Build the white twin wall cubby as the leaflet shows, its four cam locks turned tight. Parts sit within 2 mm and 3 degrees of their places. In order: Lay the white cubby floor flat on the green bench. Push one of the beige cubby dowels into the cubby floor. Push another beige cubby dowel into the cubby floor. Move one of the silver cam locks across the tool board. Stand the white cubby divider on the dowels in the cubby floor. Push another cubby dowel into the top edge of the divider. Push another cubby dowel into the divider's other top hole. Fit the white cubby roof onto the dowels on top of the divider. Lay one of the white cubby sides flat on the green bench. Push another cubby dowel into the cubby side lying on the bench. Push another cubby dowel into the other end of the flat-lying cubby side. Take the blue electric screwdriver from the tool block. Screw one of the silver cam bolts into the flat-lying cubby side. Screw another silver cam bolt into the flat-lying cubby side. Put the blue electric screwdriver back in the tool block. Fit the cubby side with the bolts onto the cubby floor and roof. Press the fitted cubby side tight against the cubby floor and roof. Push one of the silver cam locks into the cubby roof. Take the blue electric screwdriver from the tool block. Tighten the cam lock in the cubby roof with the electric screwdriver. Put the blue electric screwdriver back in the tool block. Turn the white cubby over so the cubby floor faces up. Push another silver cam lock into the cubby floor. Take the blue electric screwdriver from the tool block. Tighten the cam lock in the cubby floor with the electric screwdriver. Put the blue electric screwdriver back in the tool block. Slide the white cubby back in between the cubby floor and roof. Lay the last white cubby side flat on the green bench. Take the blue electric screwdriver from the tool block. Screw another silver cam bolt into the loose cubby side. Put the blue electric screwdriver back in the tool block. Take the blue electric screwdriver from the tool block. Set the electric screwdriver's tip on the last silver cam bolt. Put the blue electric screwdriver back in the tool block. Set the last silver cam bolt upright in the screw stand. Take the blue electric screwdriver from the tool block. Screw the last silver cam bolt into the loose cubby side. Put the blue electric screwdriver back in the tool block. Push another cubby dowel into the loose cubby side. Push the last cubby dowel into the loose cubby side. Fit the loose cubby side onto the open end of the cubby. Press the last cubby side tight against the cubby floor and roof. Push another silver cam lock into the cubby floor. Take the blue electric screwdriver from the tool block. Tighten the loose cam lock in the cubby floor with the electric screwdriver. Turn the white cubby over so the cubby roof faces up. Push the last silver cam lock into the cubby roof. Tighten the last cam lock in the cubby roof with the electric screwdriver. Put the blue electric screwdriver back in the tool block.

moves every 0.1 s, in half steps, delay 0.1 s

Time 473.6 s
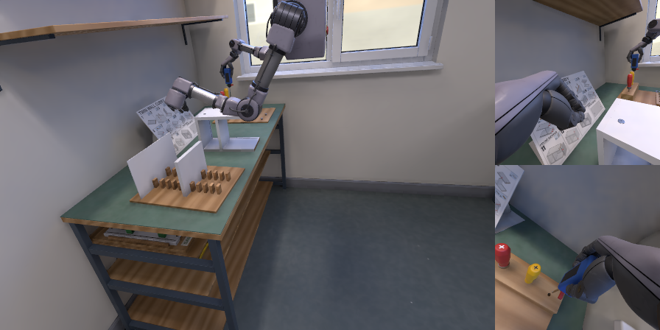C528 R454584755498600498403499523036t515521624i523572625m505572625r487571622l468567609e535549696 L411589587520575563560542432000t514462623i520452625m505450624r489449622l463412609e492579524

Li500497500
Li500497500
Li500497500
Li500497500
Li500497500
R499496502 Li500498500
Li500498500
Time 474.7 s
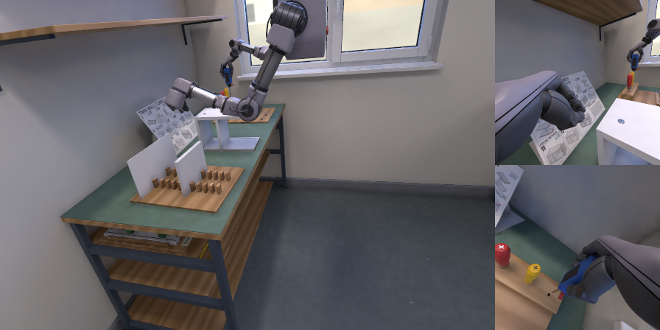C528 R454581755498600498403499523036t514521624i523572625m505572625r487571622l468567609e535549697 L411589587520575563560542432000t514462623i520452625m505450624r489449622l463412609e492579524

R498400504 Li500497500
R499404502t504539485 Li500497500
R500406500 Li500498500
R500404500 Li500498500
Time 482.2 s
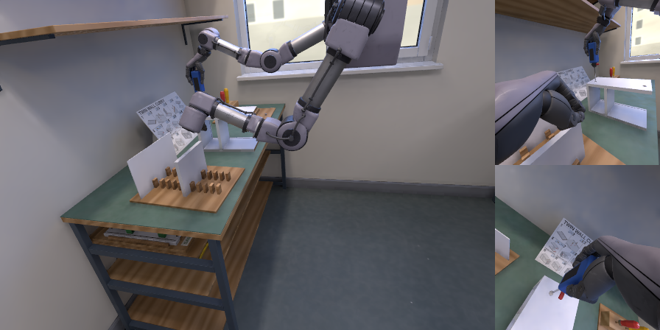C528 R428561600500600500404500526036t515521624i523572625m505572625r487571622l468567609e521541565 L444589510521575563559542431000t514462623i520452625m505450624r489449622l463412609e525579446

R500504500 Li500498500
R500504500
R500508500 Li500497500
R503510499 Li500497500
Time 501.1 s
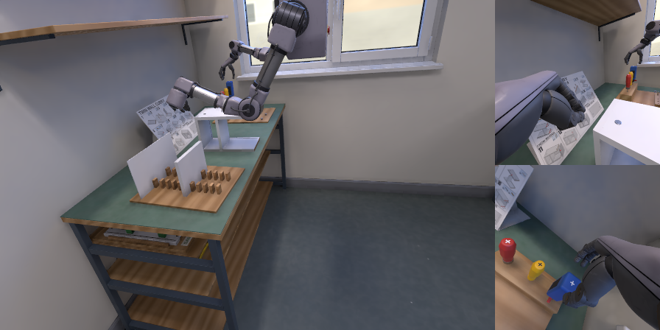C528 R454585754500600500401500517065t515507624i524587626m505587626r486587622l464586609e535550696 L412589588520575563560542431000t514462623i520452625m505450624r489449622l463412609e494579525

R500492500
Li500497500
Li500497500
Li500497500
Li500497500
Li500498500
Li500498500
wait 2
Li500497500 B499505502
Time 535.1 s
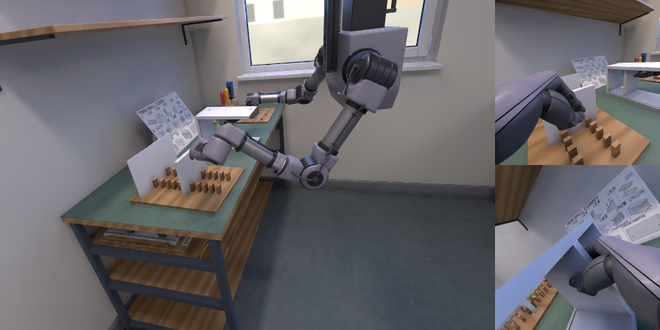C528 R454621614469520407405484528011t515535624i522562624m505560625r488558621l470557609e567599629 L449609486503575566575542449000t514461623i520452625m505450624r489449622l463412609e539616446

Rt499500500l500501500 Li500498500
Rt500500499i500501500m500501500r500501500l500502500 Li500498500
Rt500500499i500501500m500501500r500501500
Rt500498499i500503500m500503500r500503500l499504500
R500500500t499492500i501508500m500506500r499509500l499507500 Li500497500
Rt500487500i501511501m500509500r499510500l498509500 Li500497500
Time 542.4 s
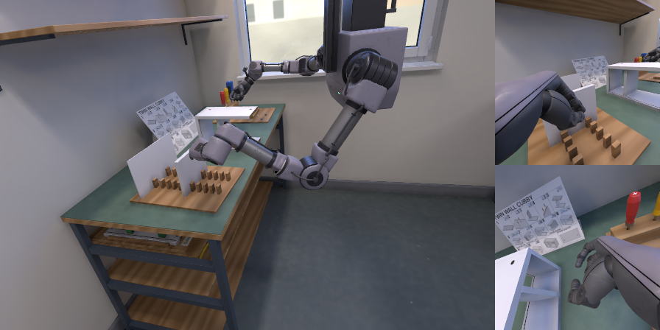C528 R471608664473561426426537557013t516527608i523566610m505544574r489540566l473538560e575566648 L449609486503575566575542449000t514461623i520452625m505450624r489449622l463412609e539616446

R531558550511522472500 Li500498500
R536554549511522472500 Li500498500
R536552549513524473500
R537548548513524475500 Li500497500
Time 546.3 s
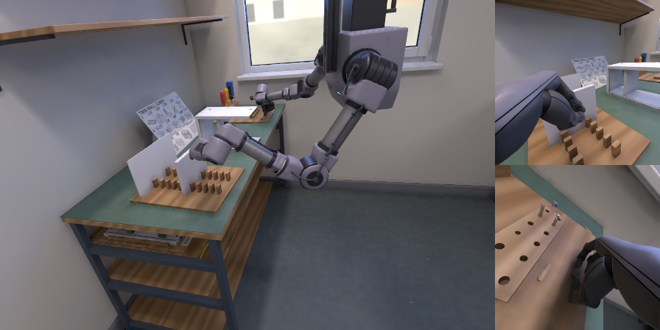C528 R517650713500600500535500594013t516527608i523566610m505544574r489540566l473538560e571592635 L449609486503575566575542449000t514461623i520452625m505450624r489449622l463412609e539616446

Li500497500
Rt500502500i500498500 Li500498500
Rt500505500i500495500 Li500498500
hold
Ri500495500 Li500497500
Rt500502500i500495500 Li500497500
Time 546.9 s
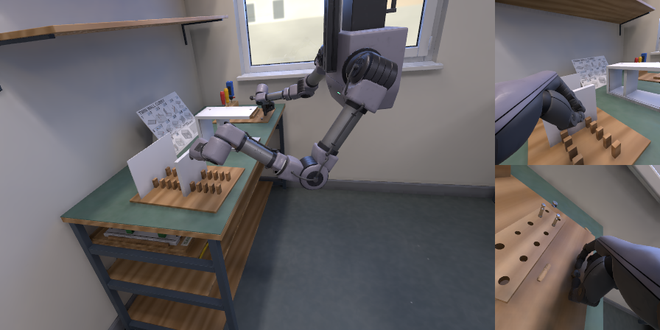C528 R517650713500600500535500594006t516531608i522562610m505544574r489540566l473538560e571592635 L449609486503575566575542449000t514462623i520452625m505450624r489449622l463412609e539616446

Ri500495500 Li500497500
Rt500502500i500495500 Li500498500
Rt500500499i500499499l500500499 Li500498500
Rt500503498i500497498m500500497r500500497l500500497
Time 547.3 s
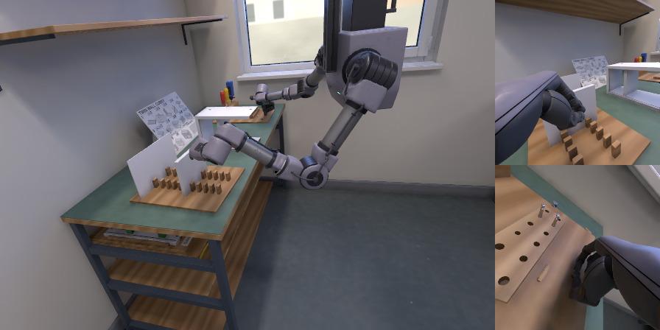C528 R517650713500600500535500594003t516532609i522557610m505544574r489540566l473538560e571592635 L449609486503575566575542449000t514461623i520452625m505450624r489449622l463412609e539616446

R500502500 Li500497500
Rt501505498i500496498m500500497r500500497 Li500497500
Rm500500497r500500497l500500498 Li500497500
Rt501504499i500496498m500500497r500500497l500500498 Li500497500
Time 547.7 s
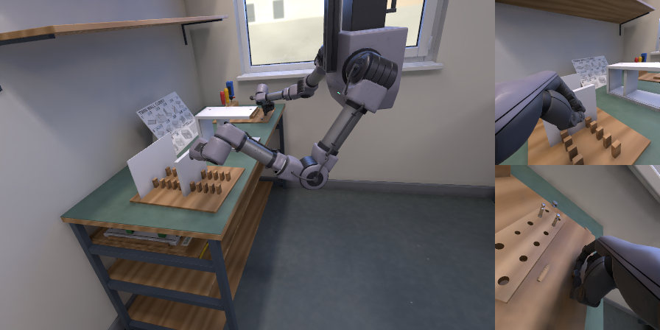C528 R517650713500600500535500594003t515533608i522557609m505544571r489540563l473538557e570592635 L449609486503575566575542449000t514461623i520452625m505450624r489449622l463412609e539616446

Rm500500497l500500498 Li500498500
Rm500500497r500501497l500500498 Li500498500
hold
Rm500500497l500501498
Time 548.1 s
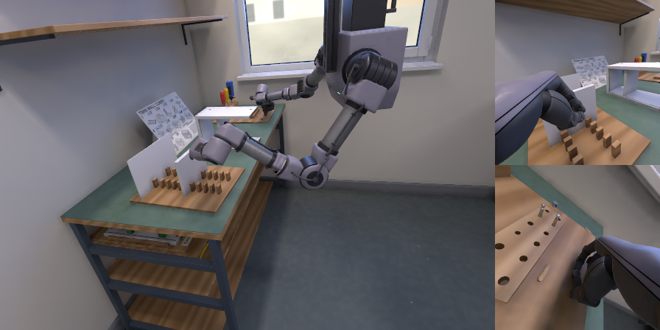C528 R517650713500600500535500594003t516533608i522557609m505544567r488541559l473538555e570592635 L449609486503575566575542449000t514462623i520452625m505450624r489449622l463412609e539616446

R500498500r500501499 Li500497500
R500492500 Li500497500
R500486500 Li500497500
R500482500m500501499l500501499 Li500498500
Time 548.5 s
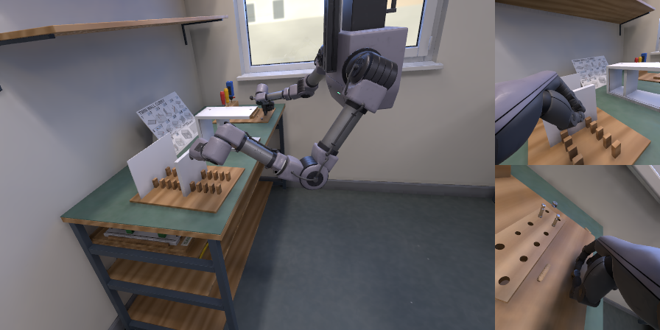C528 R517649713500600500535500594003t516533608i522557609m505544565r488542558l473538553e571591636 L449609486503575566575542449000t514461623i520452625m505450624r489449622l463412609e539616446

R500478500 Li500498500
R500472500
R502470501 Li500497500
R499478502 Li500497500
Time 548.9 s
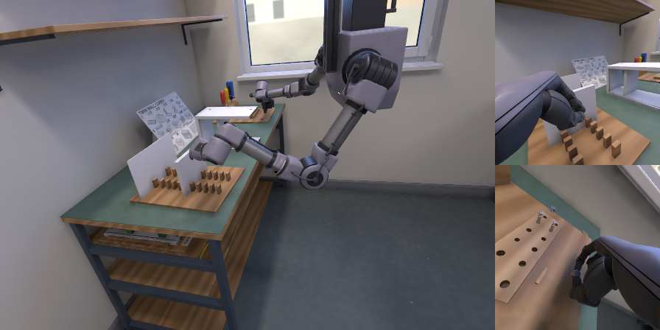C528 R517644713500600500535500594003t516533608i522557609m505545564r488542558l472539552e574588638 L449609486503575566575542449000t514462623i520452625m505450624r489449622l463412609e539616446

R500486500 Li500497500
Li500498500
Li500498500
hold
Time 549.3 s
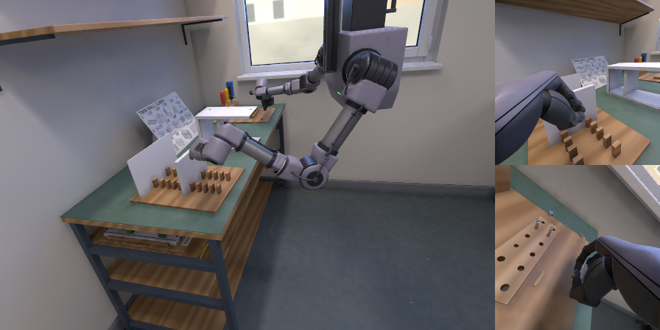C528 R517641713500600500535500594003t516533608i522557609m505545564r488542558l472539552e575587639 L449609486503575566575542449000t514462623i520452625m505450624r489449622l463412609e539616446

Li500497500
Li500497500
Li500497500
Li500498500
Li500498500
hold
Li500497500
R497498497498498499500 Li500497500
R484496487490486498500 Li500497500
R471494475483474495500 Li500497500
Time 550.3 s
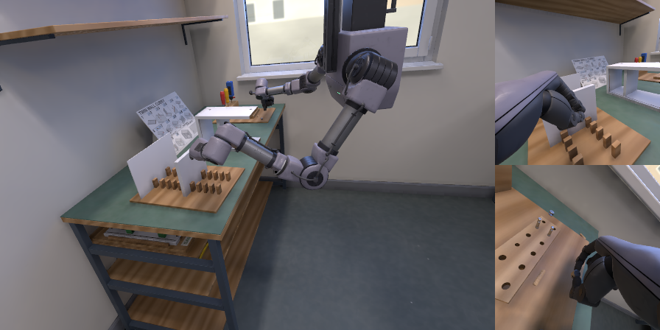C528 R515641712501600497531503595003t516533608i522557609m505545564r488542558l472539552e574586639 L449609486503575566575542449000t514461623i520452625m505450624r489449622l463412609e539616446

R465492470480470496500 Li500498500
R465490468479470498500 Li500498500
R469488470482468497500
R467486469484466498500
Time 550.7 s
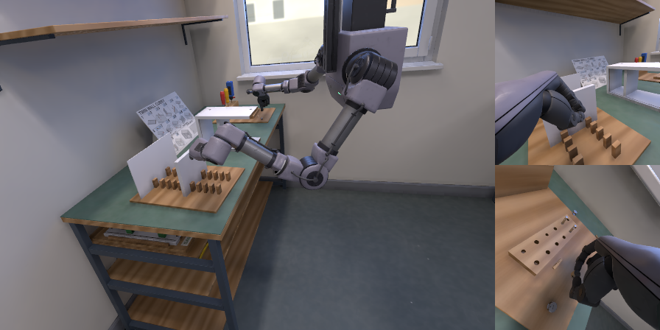C528 R509639704506598484509516598003t516533608i522557609m505545564r488542558l472539552e572585639 L449609486503575566575542449000t514461623i520452625m505450624r489449622l463412609e539616446

R465486468483466499500 Li500497500
R467486469483466499500 Li500497500
R469484470485466500500 Li500497500
R469482470487464501500 Li500498500
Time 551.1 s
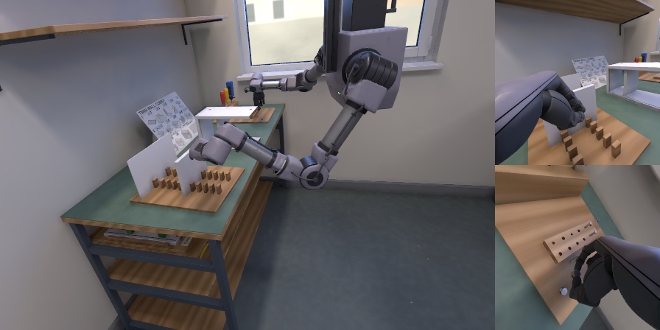C528 R502636697512596474484527595003t516533608i522557609m505545564r488542558l472539552e569584640 L449609486503575566575542449000t514461623i520452625m505450624r489449622l463412609e539616446

R471480471488464502500 Li500498500
R471480471488466504500
R471480471488466504500 Li500497500
R473480471490464502500 Li500497500
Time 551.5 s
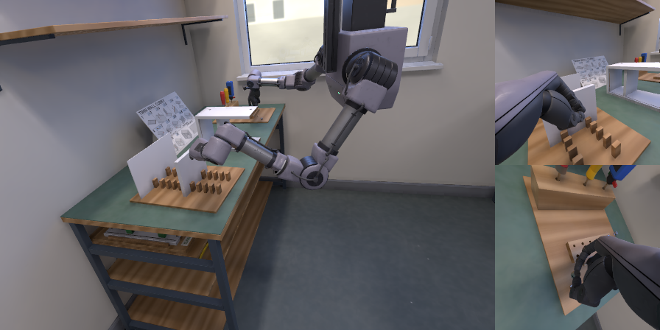C528 R496632691518594470460535585003t516533608i522557609m505545564r488542558l472539552e567583640 L449609486503575566575542449000t514461623i520452625m505450624r489449622l463412609e539616446

R473478471491462505500 Li500497500
R475476472491464505500 Li500498500
R474474474491464505500 Li500498500
R474476474493464506500
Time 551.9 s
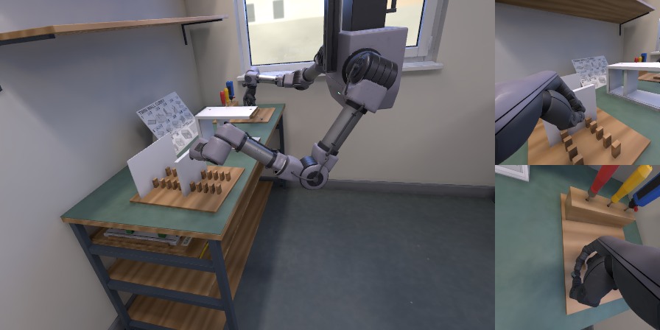C528 R490626685523592470437538568003t516533608i522557609m505545564r488542558l472539552e565581640 L449609486503575566575542449000t514461623i520452625m505450624r489449622l463412609e539616446

R477476473495464507500 Li500497500
R478474474495464507500 Li500497500
R478472476496464509500 Li500497500
R476472475496464509500 Li500498500
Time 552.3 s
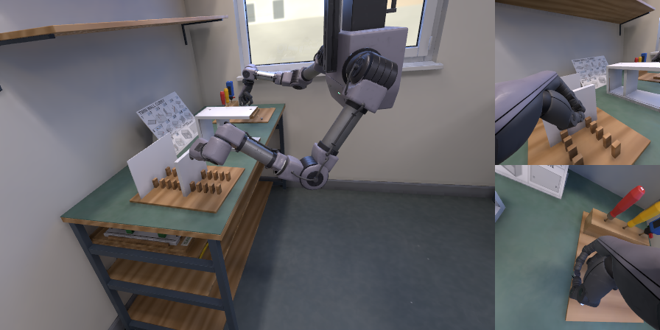C528 R485621679526593474419536547003t516533608i522557609m505545564r488542558l472539552e563580640 L449609486503575566575542449000t514461623i520452625m505450624r489449622l463412609e539616446

R478472474498464510500 Li500498500
R478472474498464510500
R481472477498466510500 Li500497500
R479472476497466512500 Li500497500
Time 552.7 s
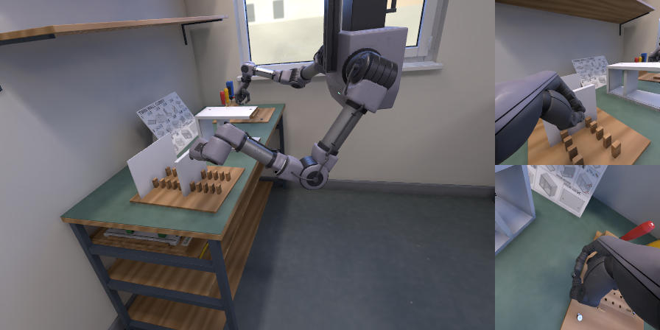C528 R481615674525595480407530523003t516533608i522557609m505545564r488542558l472539552e561578640 L449609486503575566575542449000t514461623i520452625m505450624r489449622l463412609e539616446

R481472477499466513500 Li500497500
R481470477502464512500 Li500497500
R483470478502464512500 Li500498500
R482470475501466513500 Li500498500
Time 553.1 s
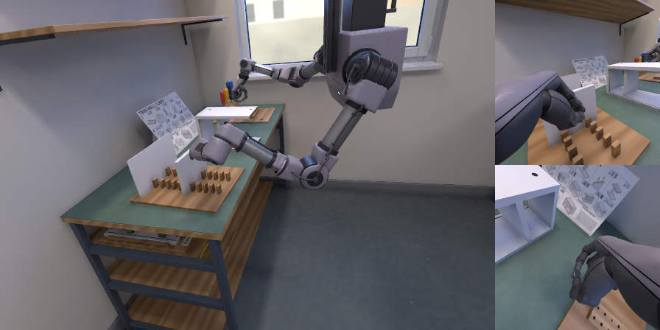C528 R477609669521597487402521497003t516533608i522557609m505545564r488542558l472539552e559577640 L449609486503575566575542449000t514461623i520452625m505450624r489449622l463412609e539616446

R483470478503468514500
R483468478503466514500
R483468478502466516500 Li500497500
R485468479504466517500 Li500497500
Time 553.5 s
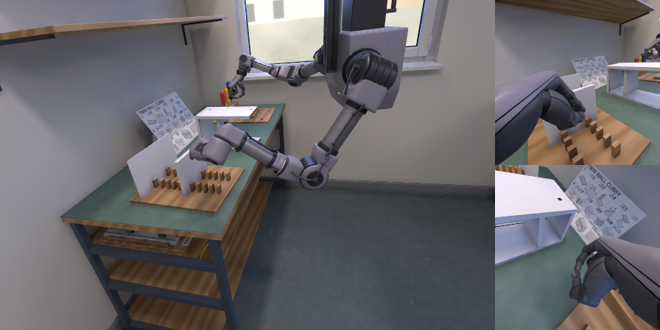C528 R473602664513599493404511473003t516533608i522557609m505545564r488542558l472539552e558575640 L449609486503575566575542449000t514461623i520452625m505450624r489449622l463412609e539616446

R487468479506466518500 Li500497500
R485468479504468517500 Li500498500
R485468479504468517500 Li500498500
R487470479505470515500
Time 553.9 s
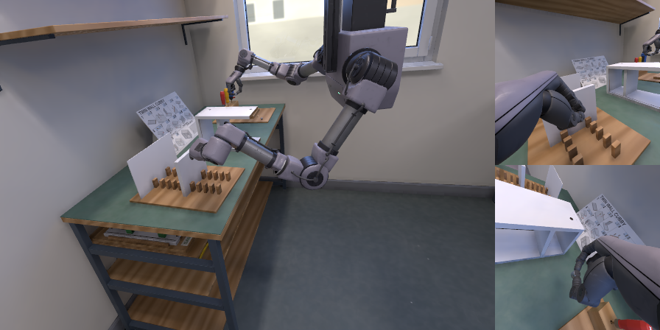C528 R469595660501600499413501451003t516533608i522557609m505545564r488542558l472539552e556573641 L449609486503575566575542449000t514461623i520452625m505450624r489449622l463412609e539616446

R493482486502482510500 Li500497500
Li500497500
R500500500 Li500497500
Li500498500
Li500498500 B500500502
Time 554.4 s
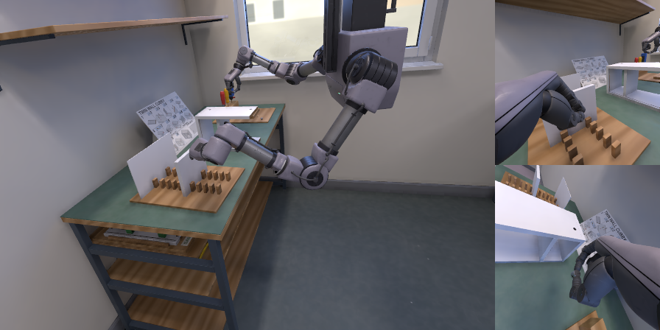C528 R468593658497600500417498444003t516533608i522557609m505545564r488542558l472539552e556573641 L449609486503575566575542449000t514461623i520452625m505450624r489449622l463412609e539616446

B500500512
Li500497500 B500500529
Li500497500 B500500546
Li500497500 B500500557
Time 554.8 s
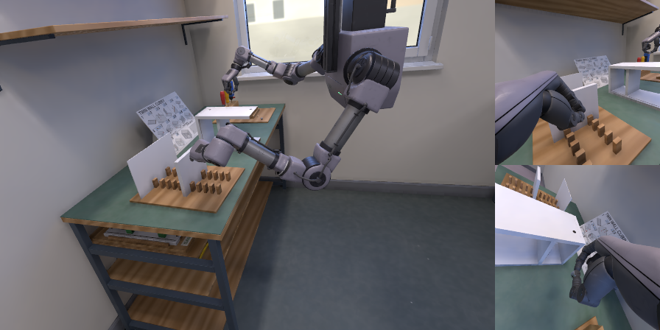C528 R460593651497600500421497439003t516533608i522557609m505545564r488542558l472539552e546573637 L451609478499575566578542454000t514461623i520452625m505450624r489449622l463412609e544616442

Li500498500 B500500561
Li500498500 B500500556
B500500545
B500500528
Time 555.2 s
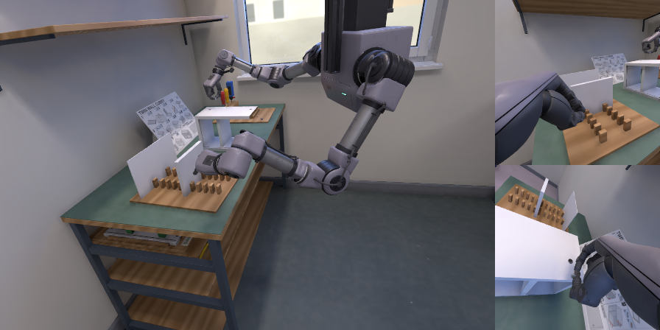C528 R438593626497600499432498427003t516533608i522557609m505545564r488542558l472539552e525573627 L458609453488575565585542468000t514462623i520452625m505450624r489449622l463412609e556616434

Li500497500
Li500497500
Li500497500
Li500497500
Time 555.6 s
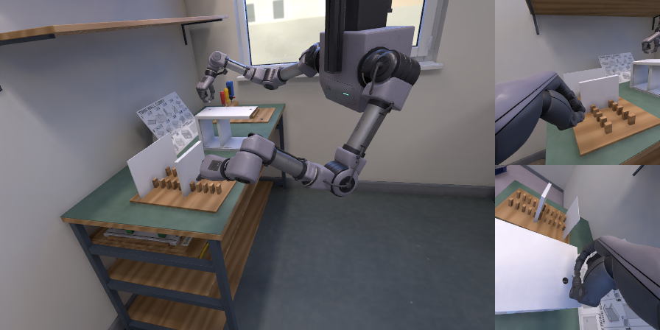C528 R434593621497600499434498425003t516533608i522557609m505545564r488542558l472539552e524573626 L460609450486575565586542470000t514461623i520452625m505450624r489449622l463412609e557616434

Li500498500
Li500498500
hold
hold
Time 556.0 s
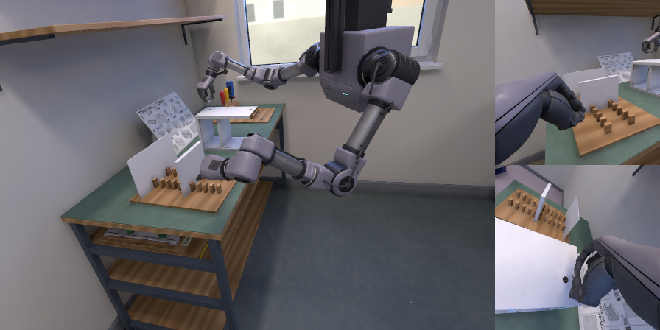C528 R434593621497600499434498425003t516533608i522557609m505545564r488542558l472539552e524573626 L460609450486575565586542470000t514461623i520452625m505450624r489449622l463412609e557616433

R499514497 Li500497500
R497526497500498500500 Li500497500
R497524497 Li500497500
R497514497 Li500497500
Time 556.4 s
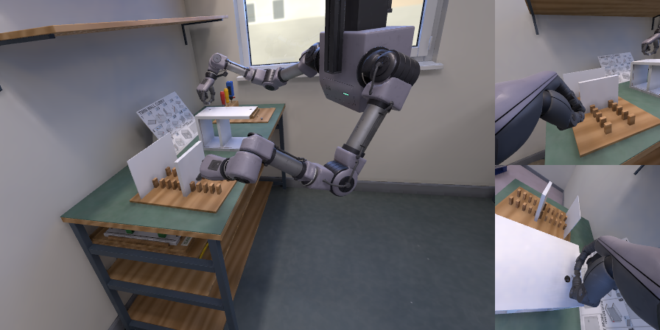C528 R434597620497600499435497424003t516533608i522557609m505545564r488542558l472539552e524574626 L460609449486575565586542470000t514461623i520452625m505450624r489449622l463412609e557616433

Li500498500
Li500498500
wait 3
Li500497500
Li500497500
Li500497500
Li500498500
Li500498500
R500502500
R502510501 Li500497500
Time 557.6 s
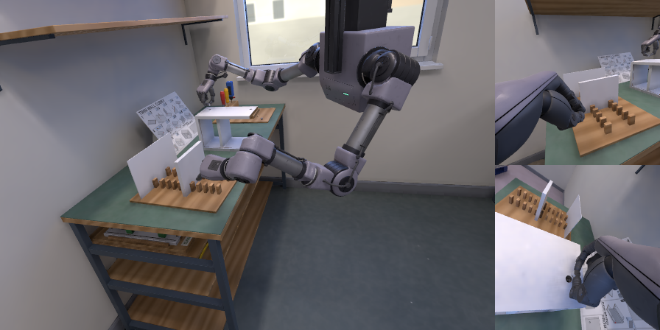C528 R434597620497600499435498424003t516533608i522557609m505545564r488542558l472539552e524575626 L460609449486575565586542470000t514461623i520452625m505450624r489449622l463412609e557616433

R502518501 Li500497500
R502520501 Li500497500
R502520501501500498500 Li500497500
R499514502 Li500498500
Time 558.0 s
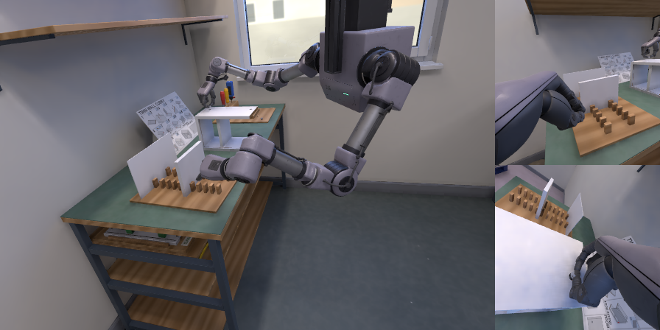C528 R434601620498600499435498424003t516533608i522557609m505545564r488542558l472539552e525576626 L460609449486575565586542470000t514461623i521452625m505450624r489449622l463412609e557616433

R498508499 Li500498500
R498504499
R498504499
hold
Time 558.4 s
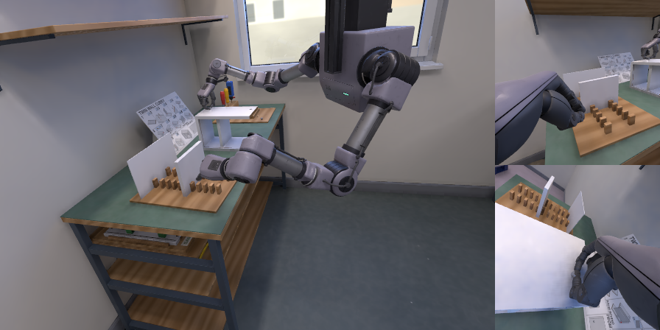C528 R434603620498600499435498424003t516533608i522557609m505545564r488542558l472539552e524576625 L460609449486575565586542470000t514461623i520452625m505450624r489449622l463412609e557616433

R498502499 Li500497500
R498502499 Li500497500
Li500497500
R499502502 Li500498500
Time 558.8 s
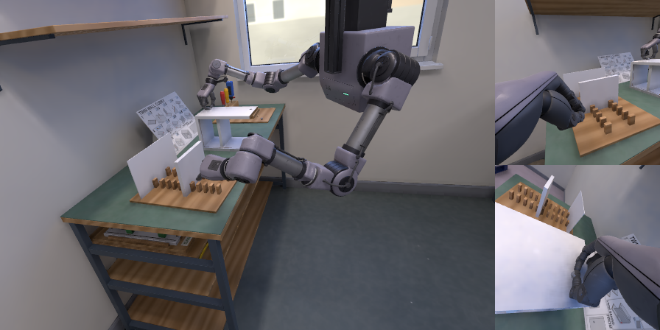C528 R433603620498600499435498424003t516533608i522557609m505545564r488542558l472539552e524577625 L460609449486575565586542470000t514461623i520452625m505450624r489449622l463412609e557616433

Li500498500
hold
R499500497 Li500497500
Li500497500
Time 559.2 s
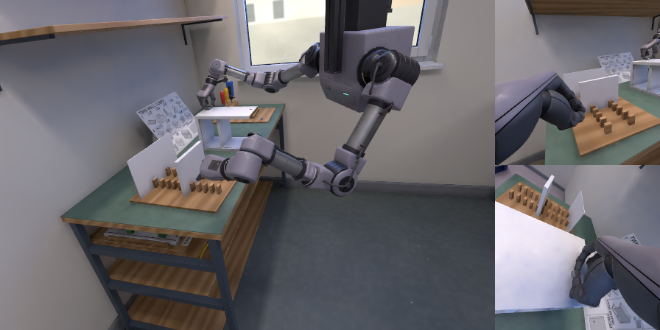C528 R433603620498600499435498424003t516533608i522557609m505545564r488542558l472539552e524577624 L460609449486575565586542470000t514461623i520452625m505450624r489449622l463412609e557616433

R501500498 Li500497500
Li500497500
R502500501 Li500498500
Li500498500
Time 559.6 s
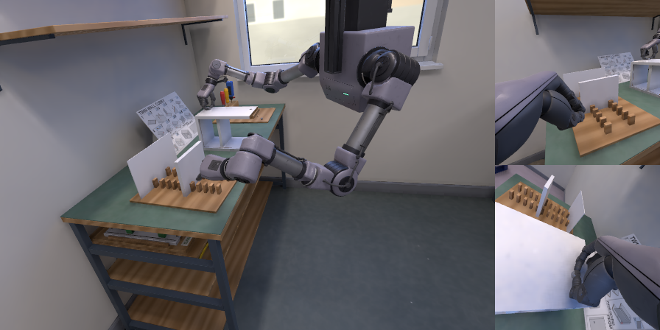C528 R433603620498600500435498424003t516533608i522557609m505545564r488542558l472539552e524577625 L460609449486575565586542470000t514461623i520452625m505450624r489449622l463412609e557616433

R501502503
hold
hold
R500502500 Li500497500
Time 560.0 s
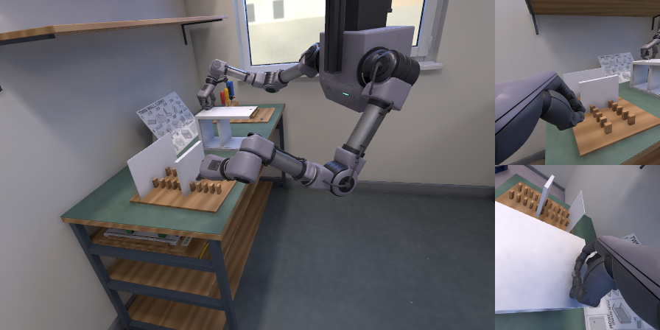C528 R433604620498600499435498424003t516533608i522557609m505545564r488542558l472539552e524577625 L460609449486575565586542470000t514461623i520452625m505450624r489449622l463412609e557616433

Li500497500
Li500497500
Li500498500
Li500498500
hold
Li500497500
Li500497500
Li500497500
Li500497500
Rt501505498i499493496m500500501 Li500498500
Rt502513495i499487492m500499502r500500501l500500501 Li500498500
R500500500m500500501
Rt501504499i500496498r500500501l500500501
Rt500499500i500501500m500501499r500500499l500500499
Rm500500499r500500499l500500499 Li500497500
Rt500498500i500501500 Li500497500
Ri500501500 Li500497500
Rt500496500i500503500 Li500498500
Rt500494500i501508500m500499503r500499502l500499502 Li500498500
